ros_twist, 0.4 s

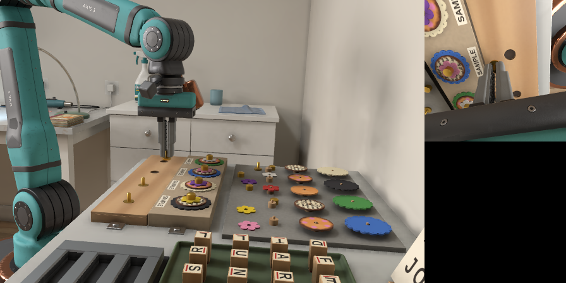R 468 -88 66, 1 0 -100, -97 -26 -1, 4. Camera 847 -838 264, -34 92 -21, 93 36 3

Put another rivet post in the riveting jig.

twist: {linear: {x: -0.032, y: -0.004, z: -0.022}, angular: {x: 0.00, y: 0.00, z: 0.00}}
gripper: {position: 0.000}
